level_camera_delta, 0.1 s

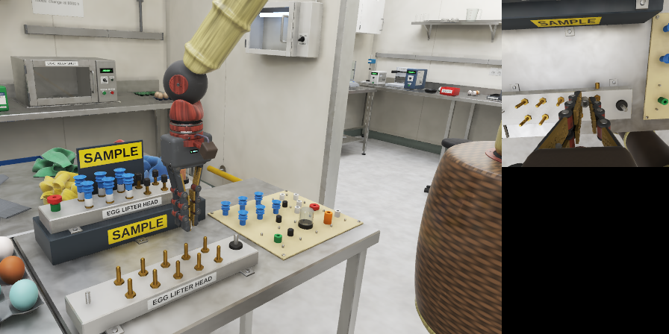R -114 354 736, 1 100 0, 76 -1 65, 13. Base. Camera 1319, 1 31 95, 100 -5 0

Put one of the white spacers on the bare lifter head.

R462492460499500501487 B500500500
